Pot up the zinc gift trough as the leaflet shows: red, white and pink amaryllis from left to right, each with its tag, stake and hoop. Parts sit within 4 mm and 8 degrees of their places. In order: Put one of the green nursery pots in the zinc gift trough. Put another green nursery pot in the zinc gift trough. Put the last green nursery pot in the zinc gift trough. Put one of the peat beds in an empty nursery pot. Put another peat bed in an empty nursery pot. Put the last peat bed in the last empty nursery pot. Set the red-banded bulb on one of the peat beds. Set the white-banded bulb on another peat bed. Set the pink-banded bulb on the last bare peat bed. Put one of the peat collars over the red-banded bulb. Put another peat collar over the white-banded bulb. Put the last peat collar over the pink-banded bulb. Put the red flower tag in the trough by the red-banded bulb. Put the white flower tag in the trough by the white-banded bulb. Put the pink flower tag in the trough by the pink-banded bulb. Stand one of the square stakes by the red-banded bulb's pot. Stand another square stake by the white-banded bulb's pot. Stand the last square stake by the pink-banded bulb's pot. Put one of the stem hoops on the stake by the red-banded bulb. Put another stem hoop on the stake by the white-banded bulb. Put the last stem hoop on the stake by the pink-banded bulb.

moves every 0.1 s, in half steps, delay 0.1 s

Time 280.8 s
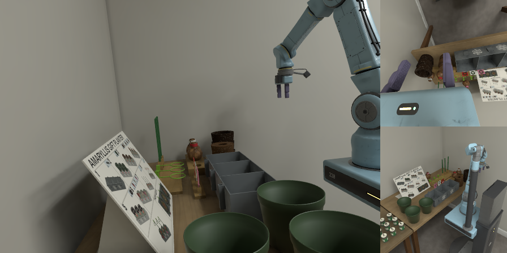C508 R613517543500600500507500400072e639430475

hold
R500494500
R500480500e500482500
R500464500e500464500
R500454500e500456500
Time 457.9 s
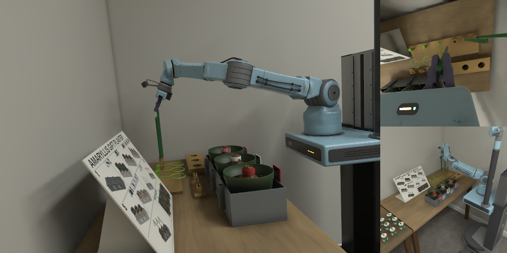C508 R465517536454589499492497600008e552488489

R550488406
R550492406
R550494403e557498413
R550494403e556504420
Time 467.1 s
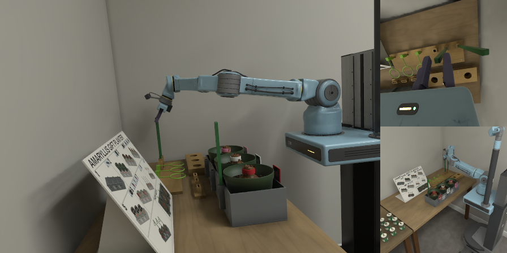C508 R457534566450586499493497600025e544497513

R489520494
hold
hold
R500500500500500500475
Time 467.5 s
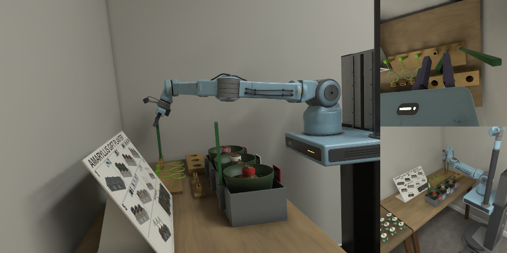C508 R455537566450586499493497600025e543501514

hold
hold
hold
hold
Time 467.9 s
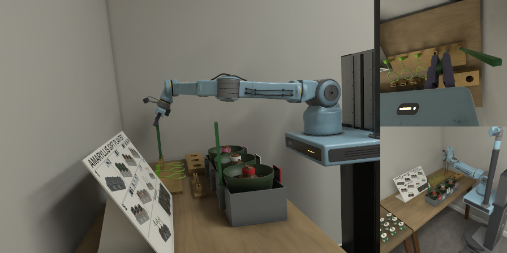C508 R455537566450586499493497600008e543501514

hold
R500498500
R500488500
R500476500
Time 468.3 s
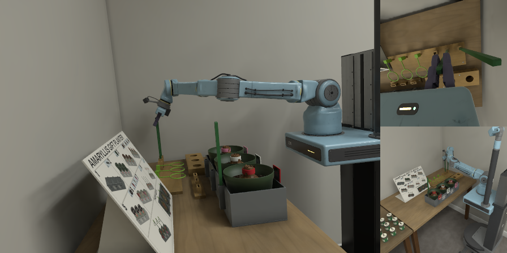C508 R455536565450586499493497600008e543500514

R501458499
R501446499
R501452499
R500470500
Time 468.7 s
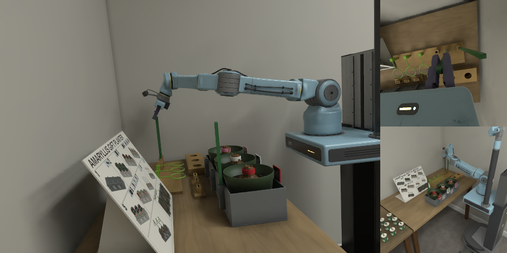C508 R456527565450586499493497600008e544494515

R499486499
hold
hold
R504494493
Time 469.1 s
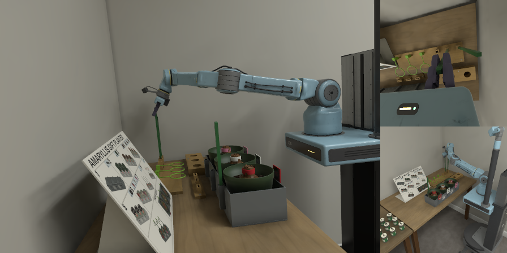C508 R456525565450586499493497600008e544493516

R510488484
R519482466e508494455
R532480450
R543480430
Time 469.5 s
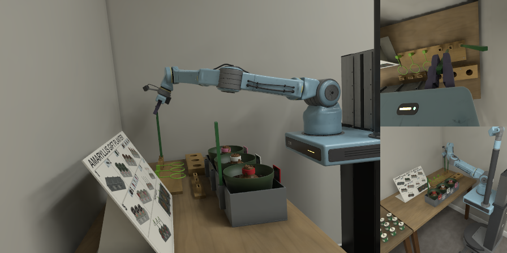C508 R460521558450586499493497600008e546491506

R553482417
R555486412499500499500e540482399
R557488410e544486403
R557488413e548486407
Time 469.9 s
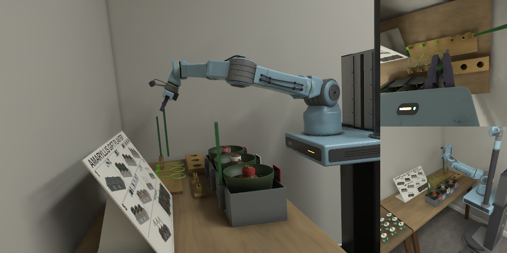C508 R471518540450586498493498600008e554487484

R557490410e554486410
R557490410499498499500e557490416
R555490409
R555488412
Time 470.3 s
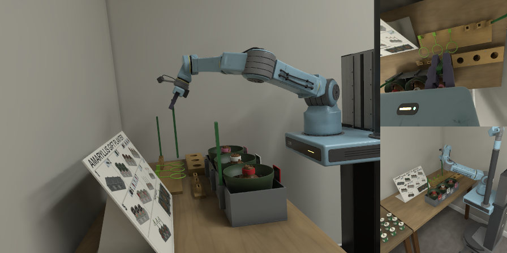C508 R484516520450586497492499600008e567484465

R557490410
R557490410
R557490410499500499500e573506434
R557490410
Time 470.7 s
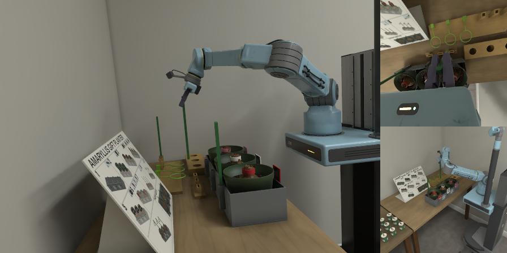C508 R497513500450587497492499600008e583484449

R555492412
R557494410
R554498413
R546504424497500500500e565524460
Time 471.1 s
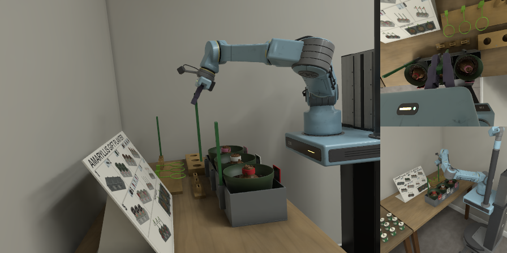C508 R507512483450587497492499600008e595485440

R537510439
R525514460
R515514479
R504508493
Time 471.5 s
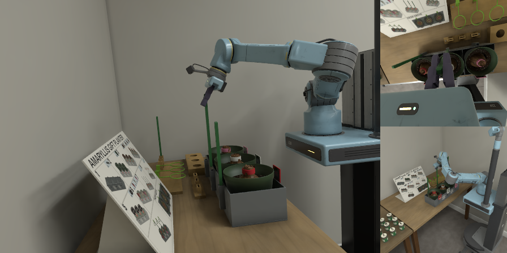C508 R515515471450587496492500600008e607490433

hold
hold
hold
R500508500
R500516500
